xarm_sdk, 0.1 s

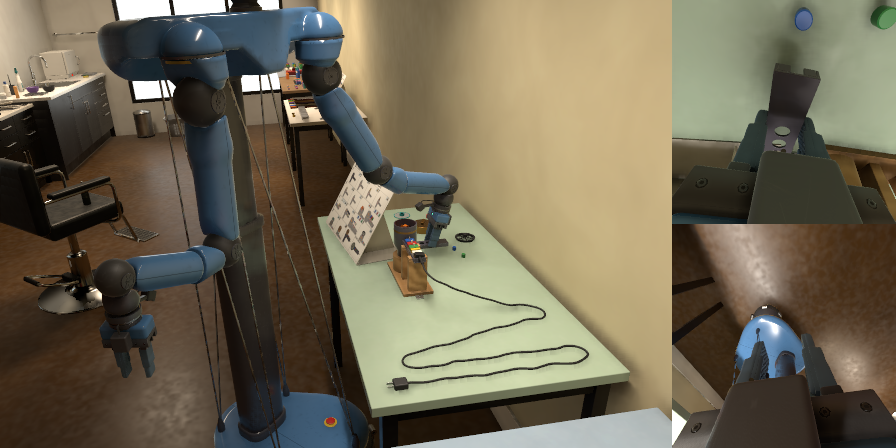R 133 -520 188, 0 0 -100, -82 -58 0, 40. L 226 618 49, -18 -18 -97, 71 -71 0, 37. Base. Camera 1028 -940 886, -57 72 -40, 79 61 -5
right.set_servo_cartesian([132.7, -519.8, 188.4, 180.0, 0.2, -54.8])
right.set_gripper_position(363)
left.set_servo_cartesian([226.1, 617.9, 48.9, 180.0, 15.0, 45.0])
left.set_gripper_position(337)
base.move(0.0, 0.0, 0.0)

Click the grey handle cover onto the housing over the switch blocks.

right.set_servo_cartesian([132.5, -520.1, 188.3, 180.0, 0.2, -54.8])
left.set_servo_cartesian([236.1, 610.9, 54.7, 180.1, 14.5, 43.5])
left.set_gripper_position(0)
base.move(0.1, 0.0, 0.0)
